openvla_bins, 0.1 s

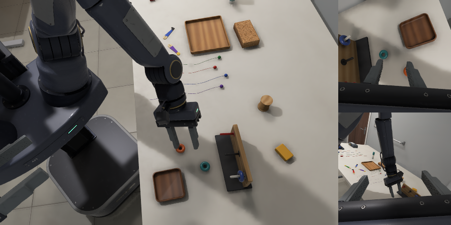R -234 77 402, 72 -62 32, 62 34 -71, 110. L 46 87 667, 26 84 47, -90 4 43, 48. Camera 711, -10 -46 -88

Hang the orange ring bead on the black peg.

128 128 128 128 128 128 255 124 126 134 112 109 122 110
